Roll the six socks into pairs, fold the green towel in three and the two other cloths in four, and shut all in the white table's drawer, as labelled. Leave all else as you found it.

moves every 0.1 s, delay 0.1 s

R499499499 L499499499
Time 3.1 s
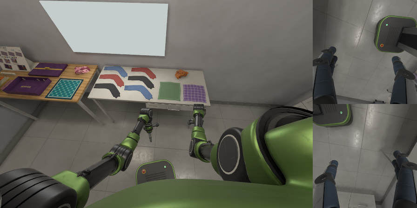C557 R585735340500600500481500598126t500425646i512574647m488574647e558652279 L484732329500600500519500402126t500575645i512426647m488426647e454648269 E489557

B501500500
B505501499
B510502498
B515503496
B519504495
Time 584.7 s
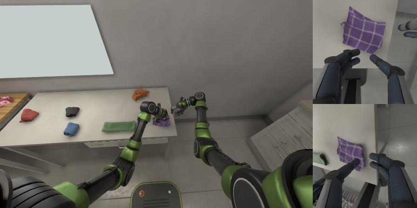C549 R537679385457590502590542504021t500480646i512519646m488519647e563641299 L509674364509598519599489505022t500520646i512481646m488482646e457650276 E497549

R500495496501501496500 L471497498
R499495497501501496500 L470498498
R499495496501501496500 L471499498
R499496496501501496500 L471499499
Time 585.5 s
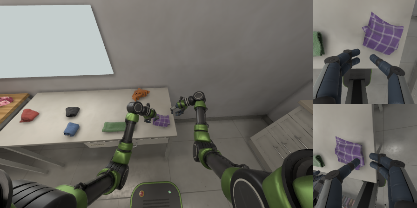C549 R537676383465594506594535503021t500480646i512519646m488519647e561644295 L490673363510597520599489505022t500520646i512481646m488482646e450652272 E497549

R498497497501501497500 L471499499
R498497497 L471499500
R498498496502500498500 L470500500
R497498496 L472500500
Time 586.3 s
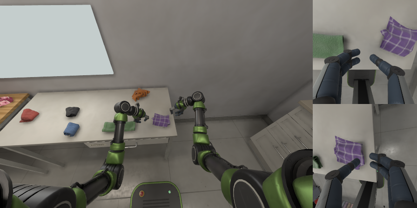C549 R536675382470595509596529503021t500480646i512519646m488519647e560645293 L472673363510597520599489505022t500520646i512481646m488482646e445653271 E497549

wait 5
L500500499
hold
hold
R495499498499502499500t500499500i500501500m500501500 L493499499500498500500
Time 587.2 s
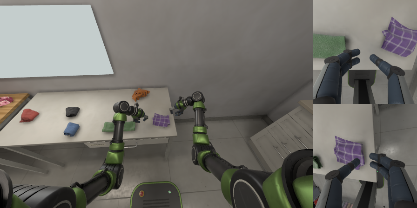C549 R536675382470595509596529503021t500480646i512519646m488519647e560645293 L471673364509598520599489505022t500520646i512481646m488482646e445653271 E497549

R490499497498505497500 L485497500500497500500
R483500495497507495500 L475496501500495499500
R478501494496509493500 L469495502499494499500
R475502493495510492500 L465495502499493499500
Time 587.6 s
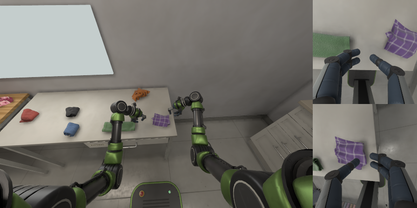C549 R532675381475597508597525496023t500479646i512520646m488520647e557646291 L465672364509598520599489509022t500520646i512481646m488482646e443653271 E497549

R473503492495510492500 L463495503499493499500
R471504492495510493500 L463495503500493499500
R469505491496509493500 L464495503500493499500
R467506490496507493500 L465495502500493499500
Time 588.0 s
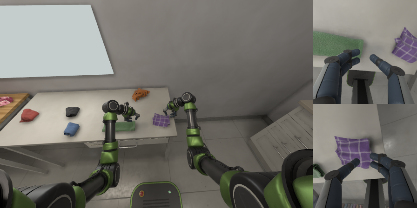C549 R523677378485599505597516484023t500479646i512520646m488520647e552647289 L453671365509598520598487517022t500520646i512481646m488482646e440652272 E497549

R466507490497505492500 L465494502499493499500
R466508490498503493500 L467495502499493499500
R466509489498502493500 L469495502499494499500
R467511489499501494500 L473496501500495499500
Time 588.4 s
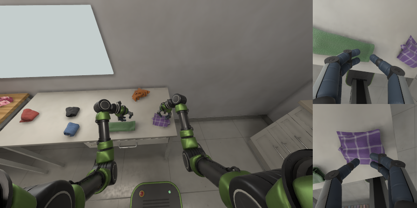C549 R512680375493600502597507479023t500479646i512520646m488520647e547648288 L442669366509598520596486525022t500520646i512481646m488482646e437652273 E497549

R467512489499500494500 L476496501500495499500
R468514489499500495500 L478496501500495499500
R470514489499500496500 L481497501
R475513491499500497500 L485497501500497500500
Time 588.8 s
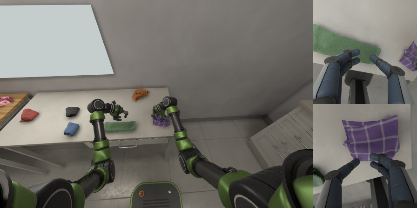C549 R502684372499600500598501478023t500479646i512520646m488520647e544648287 L435668367509597520594485530022t500520646i512481646m488482646e435651274 E497549

R482509493500500498500 L490498500500498500500
R490505496
hold
hold
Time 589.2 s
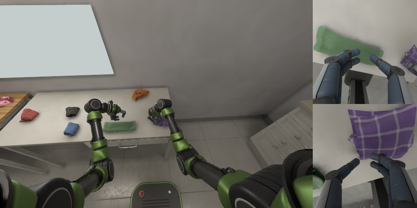C549 R497687370502600500598498478023t500479646i512520646m488520647e541648286 L432668367509597520594485532022t500520646i512481646m488482646e434651275 E497549

hold
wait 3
R502500500
hold
hold
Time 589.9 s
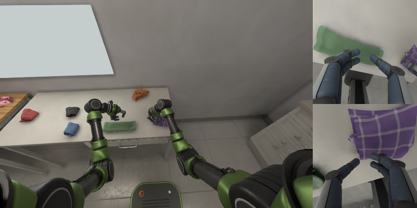C549 R497687370502600500598498478023t500479646i512520646m488520647e541648286 L432668367509597520594485532022t500520646i512481646m488482646e434651275 E497549

hold
L501499499
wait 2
R501501500
R502503500
R502506501
R503508501
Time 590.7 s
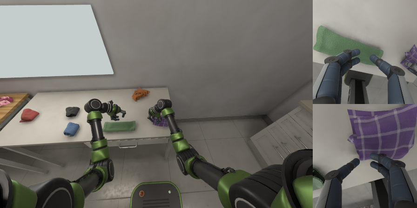C549 R497688371502600500598498478023t500479646i512520646m488520647e541648286 L432668367509597520594485532022t500520646i512481646m488482646e434651275 E497549

R502509501
R502510500
R502510500
R502510500
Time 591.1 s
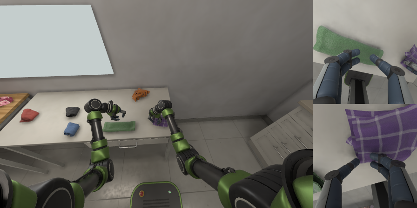C549 R497691371502600500598498478023t500479646i512520646m488520647e541648286 L432668367509597520594485532022t500520646i512481646m488482646e434651275 E497549

R501508500
R501506499
hold
hold
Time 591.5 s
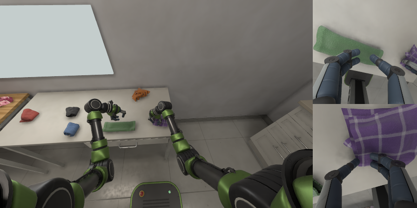C549 R498694372502600500598498478023t500479646i512520646m488520647e541648286 L432668367509597520594485532022t500520646i512481646m488482646e434651275 E497549

hold
R500501499t500506500i500496501m500494500
hold
Rt500506500i500495500
Rt500506500i500494500m500494500
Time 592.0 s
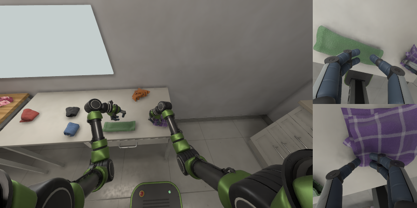C549 R498694372502600500598498478016t500484646i512517647m488515647e541648286 L432668367509597520594485532022t500520646i512481646m488482646e434651275 E497549

Rt500506500i500494500m500494500
Rt500506500i500495500m500494500
Rt500507499i500494499m500494499
Rt500507499i500494499m500493499
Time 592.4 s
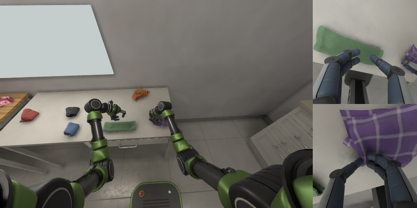C549 R498694372502600500598498478006t500489646i512513647m488510647e541648286 L432668367509597520594485532022t500520646i512481646m488482646e434651275 E497549

Rt500507499i500494499
Rt500506500i500495500m500494500
Rt500501499i500495500m500499499
Ri500494500m500499499
